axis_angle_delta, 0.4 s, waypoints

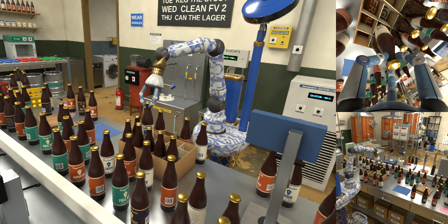R 497 -170 303, 35 0 -94, 94 2 35, 21, tips 0 -17 146, 14 8 146, -20 11 146. Base. Camera 1250 480 632, -77 -54 -34, -59 80 5

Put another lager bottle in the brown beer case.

position: 0.7 0.7 -4.0; rotation: -0.87 0.48 0.00 2.9; gripper: 0.6; thumb: -0.2 2.5 -1.4; index: -3.3 -1.6 -2.7; middle: 3.9 -1.9 -3.1
base: 0.0 0.0 0.0
